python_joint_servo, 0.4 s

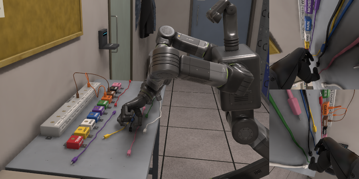R joints 119 8 -121 112 -105 106 -92, 434 -137 839, -16 -73 -67, 99 -12 -10, 13, tips 17 27 107, 18 66 108, 6 44 74, -10 40 66, -22 39 59. L joints 121 29 -130 118 56 -101 81, 480 272 838, -11 74 -67, -99 -14 0, 13, tips 17 -27 106, 17 -67 107, 6 -44 74, -10 -40 66, -21 -39 59. Torso joints 181. Base. Camera 296 1335 1376, 14 -94 -32, -99 -15 1
right.servo_j([2.074, 0.136, -2.108, 1.961, -1.828, 1.852, -1.602])
right.gripper.move(0.013)
right.move_thumb(0.017, 0.027, 0.107)
right.move_index(0.018, 0.066, 0.108)
right.move_middle(0.006, 0.044, 0.074)
right.move_ring(-0.010, 0.040, 0.066)
right.move_little(-0.022, 0.039, 0.059)
left.servo_j([2.110, 0.508, -2.266, 2.065, 0.977, -1.767, 1.413])
left.gripper.move(0.013)
left.move_thumb(0.017, -0.027, 0.106)
left.move_index(0.017, -0.067, 0.107)
left.move_middle(0.006, -0.044, 0.074)
left.move_ring(-0.010, -0.040, 0.066)
left.move_little(-0.021, -0.039, 0.059)
torso.move(0.181)
base.move(0.000, 0.000, 0.000)

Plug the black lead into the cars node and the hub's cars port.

right.servo_j([2.045, 0.126, -2.128, 1.947, -1.844, 1.844, -1.583])
right.gripper.move(0.005)
right.move_thumb(0.017, 0.031, 0.107)
right.move_index(0.018, 0.058, 0.108)
right.move_middle(0.006, 0.043, 0.074)
right.move_little(-0.021, 0.040, 0.059)
left.servo_j([2.077, 0.505, -2.273, 2.053, 0.954, -1.757, 1.434])
left.gripper.move(0.006)
left.move_thumb(0.017, -0.031, 0.106)
left.move_index(0.018, -0.058, 0.108)
left.move_middle(0.006, -0.043, 0.074)
